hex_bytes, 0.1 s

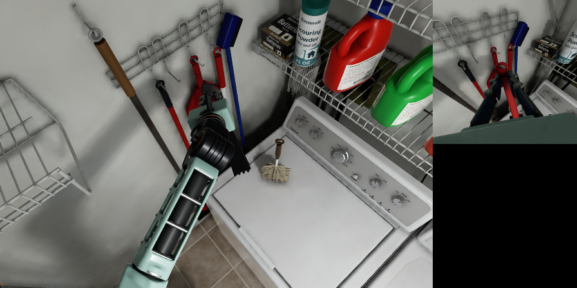R -89 596 495, -8 48 87, 97 -18 19, 18. Camera 1177, -11 86 49, 99 13 0

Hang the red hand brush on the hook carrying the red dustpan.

86980C9168807E57EDFD4
